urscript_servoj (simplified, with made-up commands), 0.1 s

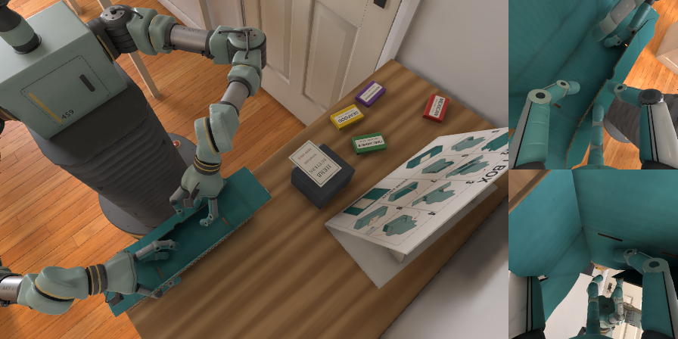R joints 67 36 -57 91 -105 71 49, 593 -58 40, 24 77 -60, -92 37 11, 71, tips 0 -45 147, 35 21 145, -39 22 147. L joints 91 36 -82 96 -100 79 -80, 542 59 58, 11 -53 -84, -47 -77 43, 43, tips 0 32 146, 28 -16 147, -24 -5 144. Torso joints 203. Base. Camera 854 57 804, -37 23 -90, 65 76 -7
right: servoj([1.1684, 0.6342, -0.9912, 1.5928, -1.8251, 1.2403, 0.8577])
right: rq_move(128)
right: set_thumb([0.000, -0.045, 0.147])
right: set_index([0.035, 0.021, 0.145])
right: set_middle([-0.039, 0.022, 0.147])
left: servoj([1.5806, 0.6312, -1.4315, 1.6778, -1.7500, 1.3820, -1.3979])
left: rq_move(177)
left: set_thumb([0.000, 0.032, 0.146])
left: set_index([0.028, -0.016, 0.147])
left: set_middle([-0.024, -0.005, 0.144])
set_torso([0.203])
set_base([0.000, 0.000, 0.0000])

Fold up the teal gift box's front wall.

right: servoj([1.1466, 0.6346, -1.0032, 1.5948, -1.8385, 1.2274, 0.8418])
right: rq_move(71)
right: set_thumb([0.000, -0.041, 0.146])
right: set_index([0.087, 0.027, 0.136])
right: set_middle([-0.039, 0.023, 0.147])
left: servoj([1.5689, 0.6269, -1.4349, 1.6629, -1.7470, 1.3778, -1.4099])
left: rq_move(149)
left: set_thumb([0.000, 0.032, 0.147])
left: set_index([0.029, -0.016, 0.147])
left: set_middle([-0.040, -0.026, 0.150])
